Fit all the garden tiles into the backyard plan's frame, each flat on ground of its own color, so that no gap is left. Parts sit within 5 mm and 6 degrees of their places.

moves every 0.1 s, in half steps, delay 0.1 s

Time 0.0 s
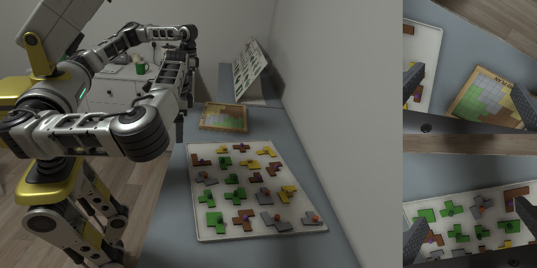C532 R483597414500600500483500599110e473553343 L487593500500600500483500599110e424548534

hold
R500506500 L500506500
R500518500e500518500 L500518500e500518500
R500536500e500536500 L500534500e500536500
R500546500e500546500 L500546500e500544500
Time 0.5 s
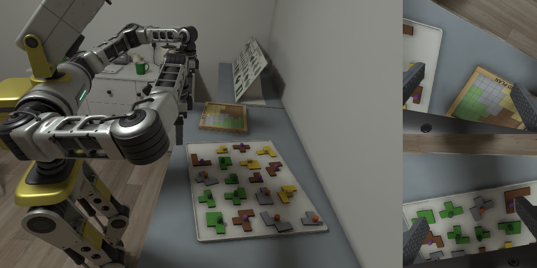C532 R483600414500600500483500599110e473555343 L487596500500600500483500599110e424550534

R500550500e500546500 L500552500e499546503
R500546500e500544500 L500548500e499544503
R500540500e500540500 L500540500e500540500
R500534500e498536501 L500532500e499536498
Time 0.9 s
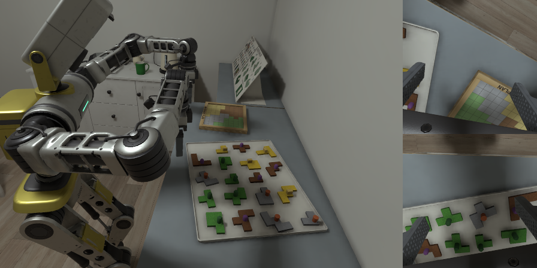C532 R483610414500600500483500599110e473565343 L487606500500600500483500599110e424560535

R500520500e498526501 L500520500e501528497
hold
hold
hold
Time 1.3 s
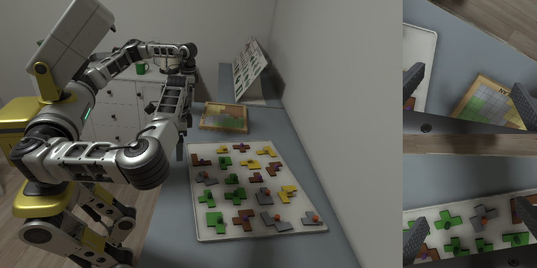C532 R483614414500600500483500599110e473571343 L487610500500600500483500599110e424566534

hold
hold
hold
R496500502501500502500
R491498505503500505500
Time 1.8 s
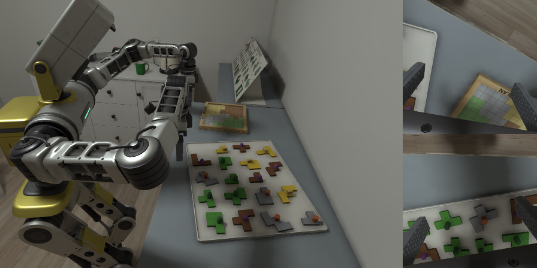C532 R483614414500600500483500599110e473571343 L487610500500600500483500599110e424565534

R484494509506498506500
R476492511508498510500e503512501
R468490513509498513500e504520500
R464486513511498517500e504520498
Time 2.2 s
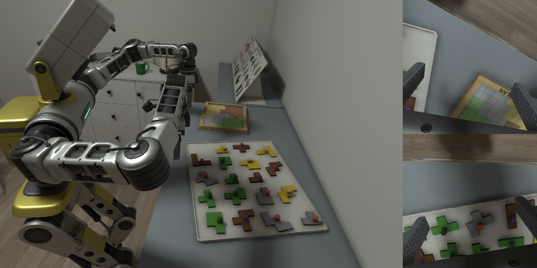C532 R479613415495600504482495598110e473572343 L487610500500600500483500599110e424565534

R459480513512498518500e504520498
R452476513513496520500e504526500
R448472513515496524500e504528498
R444466510517496527500e503530496
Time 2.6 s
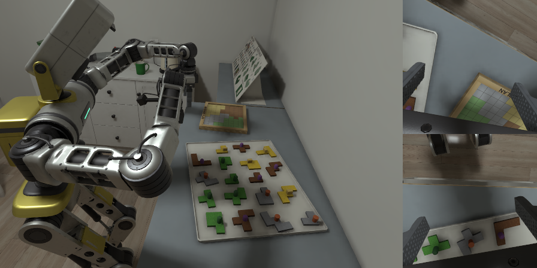C532 R470608418482597513482484597110e474577343 L487610500500600500483500599110e424565534

R441458505518494529500e503532496
R439452497519492531500e502538495
R440448490519492531500e501538497
R440442483520490532500e499542494
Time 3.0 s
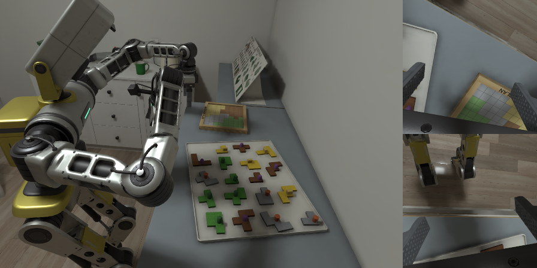C532 R457599419461589524483467593110e474584342 L487610500500600500483500599110e424565534

R443438475521488534500e498544496
R445436462521488534500e495544496
R448434451520486532500e493544492
R451436440520484532500e492548493
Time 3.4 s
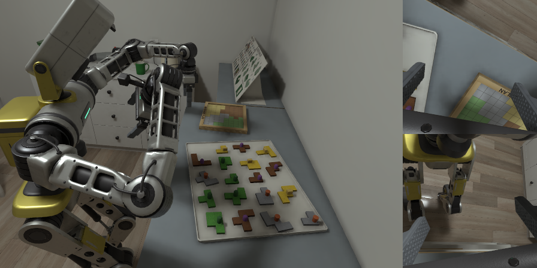C532 R446588415441574532485451586110e474593340 L487610500500600500483500599110e424565534

R455438431520484532500e490550494
R460442419521484530500e486552492
R463450408520482528500e483552489
R466458400521480525500e479552487
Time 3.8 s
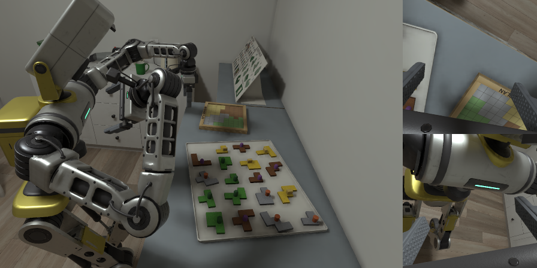C532 R435572398420550535491433574110e471604338 L487610500500600500483500599110e424565534

R466466393519482522500e476552486
R467476386516480521500e475552488
R463482379501470522500e481546499 L500500500
R469484382472454524500e497532524
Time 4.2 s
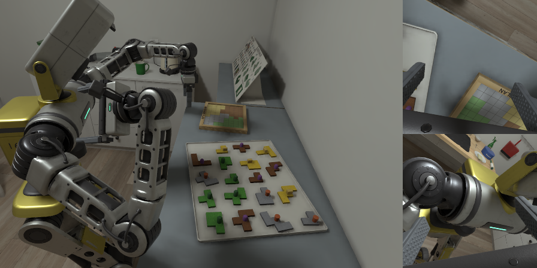C532 R427564375409530529494422562110e466615335 L487610500500600500483500599110e424566534

R488482395449442519500e511518544
R503486398444438506500e517504548
R482502389474448478500
R436530396525472450500e516448480
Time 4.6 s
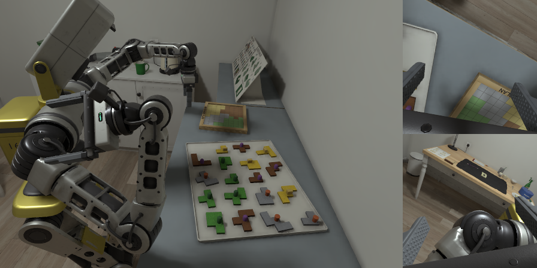C532 R424561350403520485476441577110e467620341 L487610500500600500483500599110e424565534

R405556420558488439500e507430450
R406576445563490436500e498434442
R419590465557486434500e490436444
R435596481549482432500e483438445
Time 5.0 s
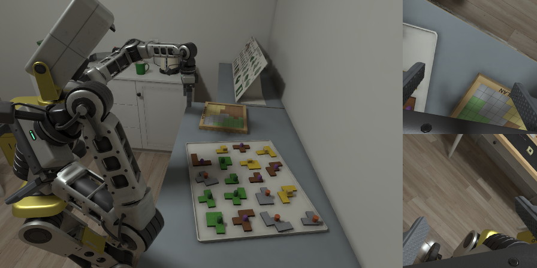C532 R409570333419557484445439557110e468607333 L487610500500600500483500599110e424566534

R452600492539480430500e478440448
R471600502530480431500e476448452
R486592508526480435500e473454455
R490570494524472448500e478454469 Le500502500
